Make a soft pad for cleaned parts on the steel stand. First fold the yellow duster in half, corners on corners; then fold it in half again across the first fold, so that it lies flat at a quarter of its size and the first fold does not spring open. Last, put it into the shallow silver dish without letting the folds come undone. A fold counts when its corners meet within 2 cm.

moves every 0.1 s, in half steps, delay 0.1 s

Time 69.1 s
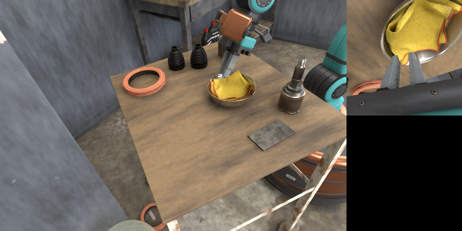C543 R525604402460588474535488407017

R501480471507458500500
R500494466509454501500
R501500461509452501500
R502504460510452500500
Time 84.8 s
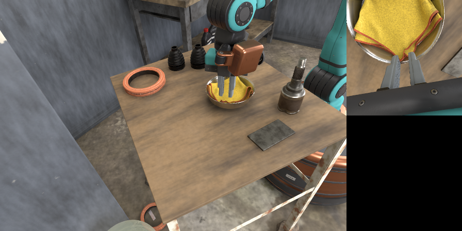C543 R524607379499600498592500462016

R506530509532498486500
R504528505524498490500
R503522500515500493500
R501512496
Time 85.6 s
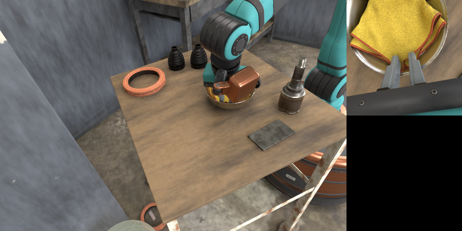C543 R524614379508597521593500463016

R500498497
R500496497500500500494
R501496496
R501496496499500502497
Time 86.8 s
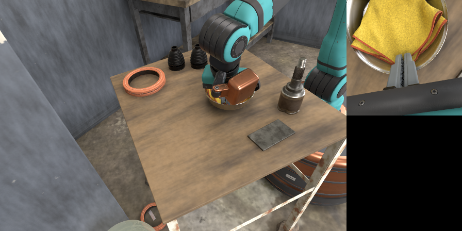C543 R523614377508597521593500463003

R502490504496500502505
R504482508492500504500
R504468508480500508500
R502458504469500512507
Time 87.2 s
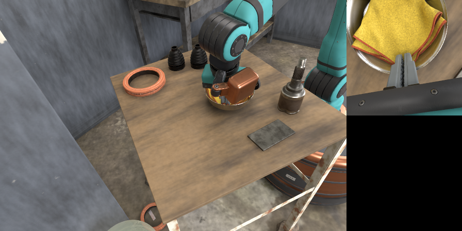C543 R523612377508598519593500463003

R500458497460500515500
R497462490456500517506
R496470485454500519500
R494472484456500517500
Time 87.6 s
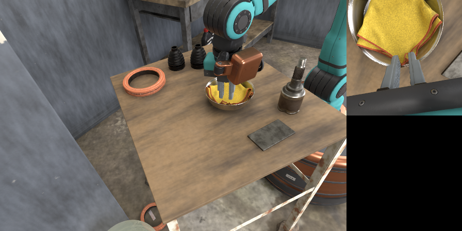C543 R523607377501600501593499463016

R497480488468500514500
R497486493480500508500
R500494497
hold
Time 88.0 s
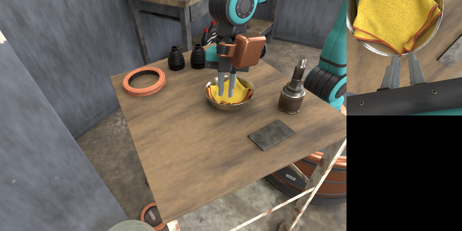C543 R522604375493598482593500463016

R502498501499500502500
hold
hold
R508514516513496495500
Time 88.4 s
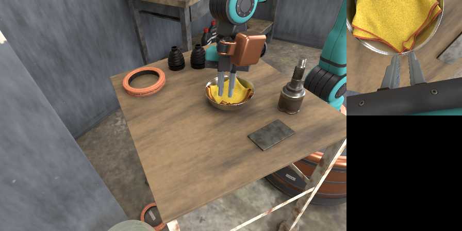C543 R522604375493598480593500463016

R515530528527494490500
R517540532530494489500
R513542526526496491500
R509540519519498494500
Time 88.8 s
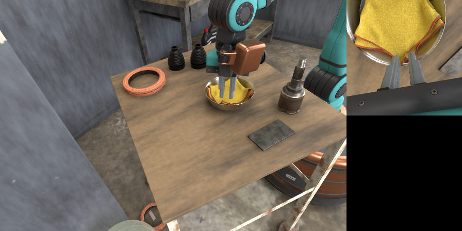C543 R524608378497600492594500466016

R506538512512498497500
R504536508
R504532505504500498500
R502522504
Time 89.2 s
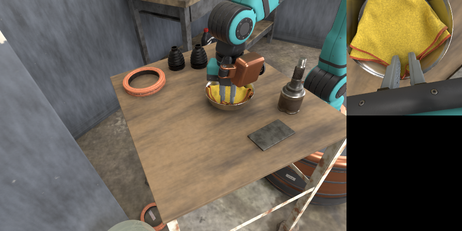C543 R525615380499600499594500467016

R502512501503500500500
hold
hold
hold
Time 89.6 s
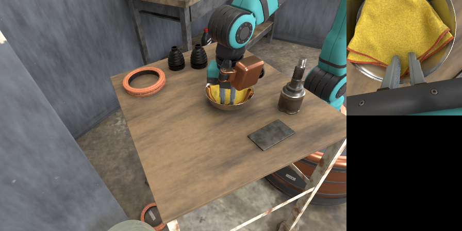C543 R525616380500600500594500466016

R502504501500500500495
R502502501500500500492
hold
R502502501500500500495
hold
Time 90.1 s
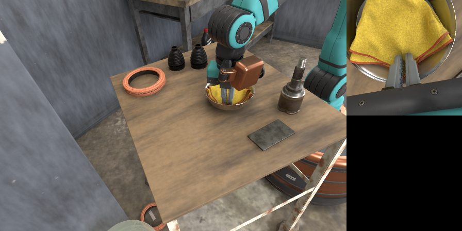C543 R525616380500600500594500466007

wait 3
R502496501
R502492501500500500510
R502488501500500500508
R502486501500500500506
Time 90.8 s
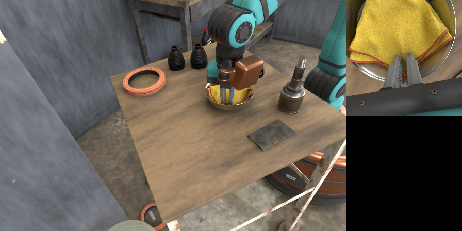C543 R525616380500600500594500466012

R502476501497500500500
R501464498494500501500
R499456492488500503500
R496452482480500508500
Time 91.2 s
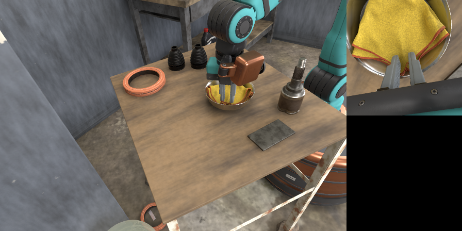C543 R525612380500600498594500467016

R493454473473500510500
R489456467470500511500
R490468473476500510500
hold
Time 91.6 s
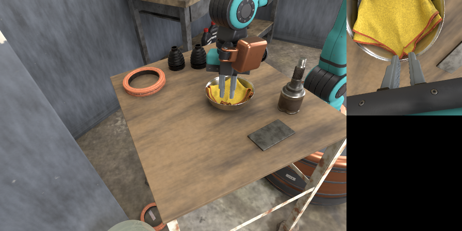C543 R523605375494598483594500467016

R499490494493500503500
hold
hold
hold
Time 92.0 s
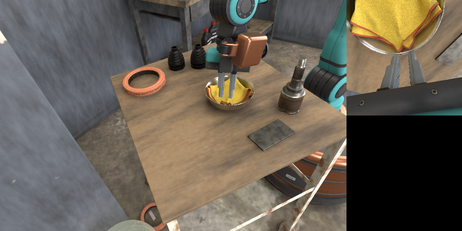C543 R523604374493598481594500467016

R511504508506486499500
R520508514511472498500
R527512521517460497500
R530514524518456498500
R529514525521456498500
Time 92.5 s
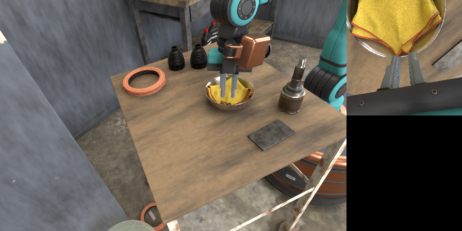C543 R525605375496599485597501478016

R529516525521456498500
R525518523520458497500
R523522519517464497500
R518526516511474498500
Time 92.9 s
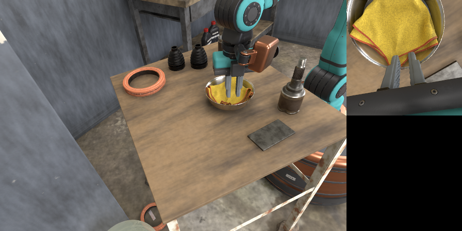C543 R529609379500600496600501504016

R515532510
R510536507
R507536505
R503526502
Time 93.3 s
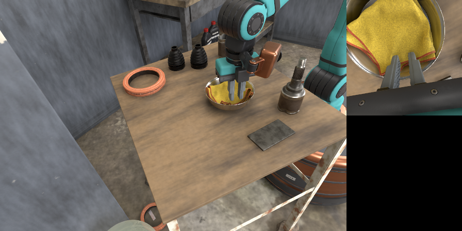C543 R531613381500600500599500513016

hold
R503504502500500500497
hold
hold
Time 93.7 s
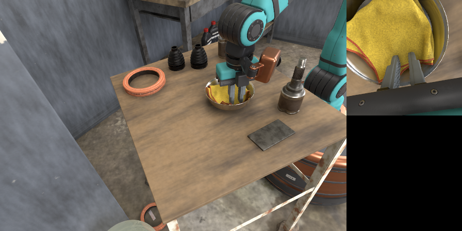C543 R531616381500600500599500513013

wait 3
R502502501500500500503
R502502501500500500497
hold
hold
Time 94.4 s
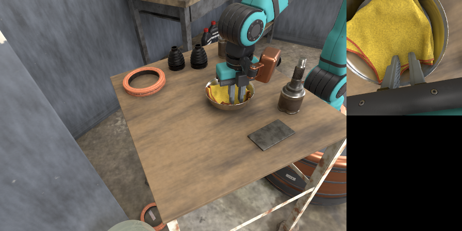C543 R532616381501600500599499513011

R500502503502500501497
hold
R502502501500500500505
hold
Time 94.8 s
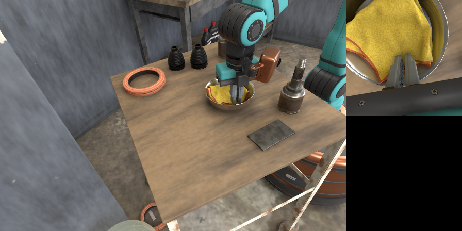C543 R532616381500600500599500513006

hold
hold
R502502501500500500497
hold
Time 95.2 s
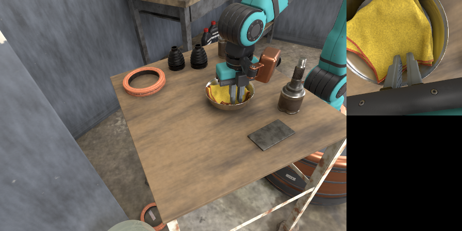C543 R532616381501600500599499513010

hold
hold
R500502503502500501495
hold
hold
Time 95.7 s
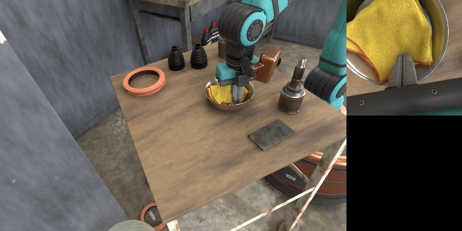C543 R531616381501600500599499513000

hold
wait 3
R502494501
R502486501500500500518
R502482501
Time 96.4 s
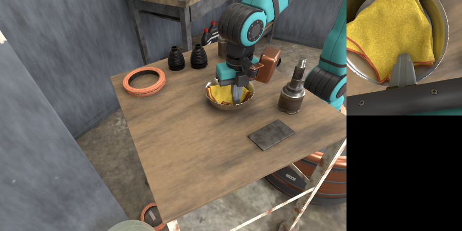C543 R531616381500600500599500513000

hold
R503496502
R502506501
R502512501
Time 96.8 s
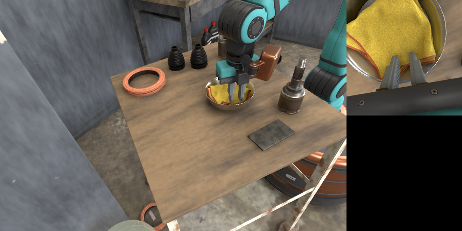C543 R531615381501600500599499513018

R502512501
hold
R502504501
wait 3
R503502502499502502494
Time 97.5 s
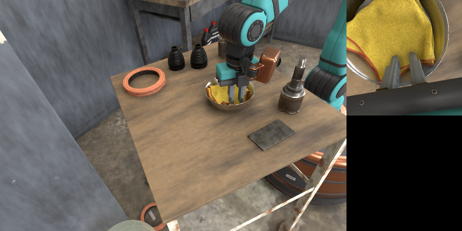C543 R531616381501600500599499513018

hold
hold
R500502503500500500500
hold
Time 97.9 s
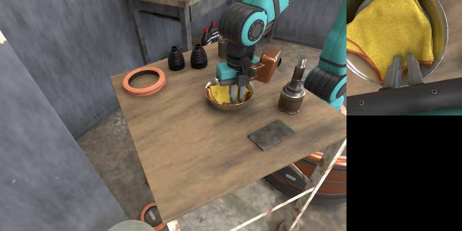C543 R532616381500600500599500513012

hold
R502502501
R502502501500500500496
hold
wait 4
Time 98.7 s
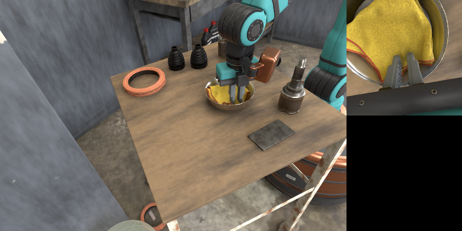C543 R532616381501600500599500513012

R502502501502500501497
hold
R502504501500500500506
hold
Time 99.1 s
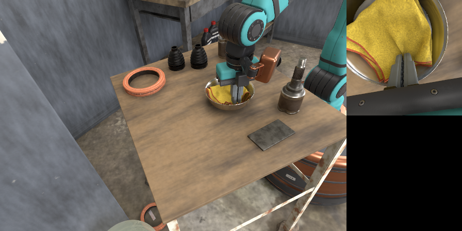C543 R532616381500600500599500513002

R500502503500500500495
hold
hold
R502502501
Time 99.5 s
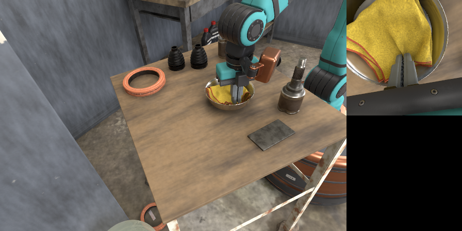C543 R532616381500600500599500513002

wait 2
R502494501
R503484502
R509480501
R514478500
R520482502
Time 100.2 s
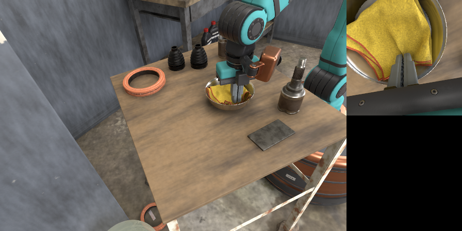C543 R532615381500600500599500513002

R523490502
R520502502
R517510500
R512510501
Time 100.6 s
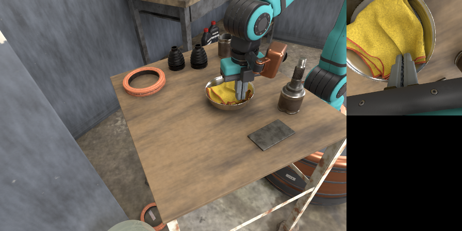C543 R535613381500600500599500513002

hold
hold
hold
hold
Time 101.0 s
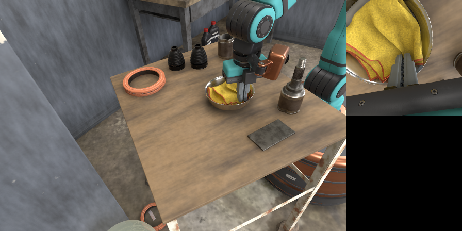C543 R536615381500600500599500513002

R502498501500500500510
R502498501500500500506
hold
hold
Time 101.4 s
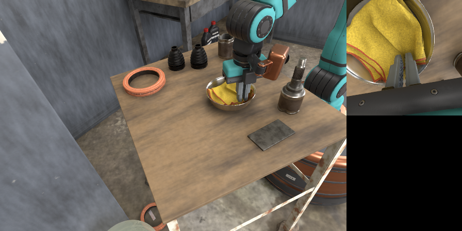C543 R536615381500600500599500513006

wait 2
R502494501500500500505
R502490501
R500476500500500500507
R497460498
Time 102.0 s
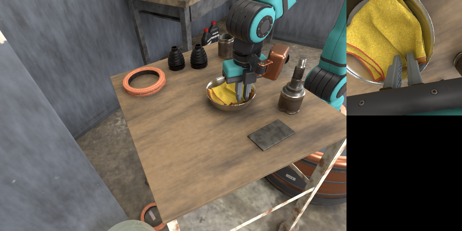C543 R536614381500600500599500513011

R487452493494508501500
R478456489490520500500
R468466482484532501500
R461474479482542502500
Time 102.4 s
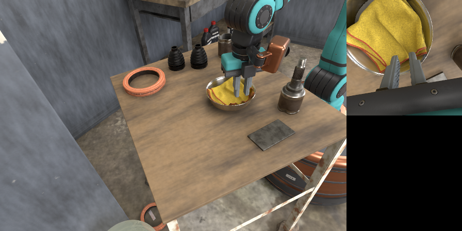C543 R534608380500600498600500509018

R457478474479546502500
R454478475479546502500
R462482478482538502500
R475488487487526501500
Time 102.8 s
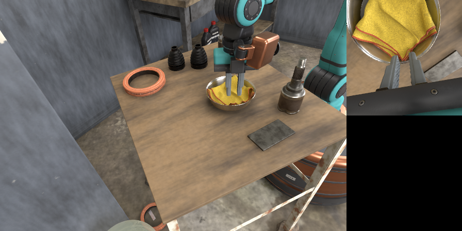C543 R528605376498599488599500486018

hold
hold
hold
hold
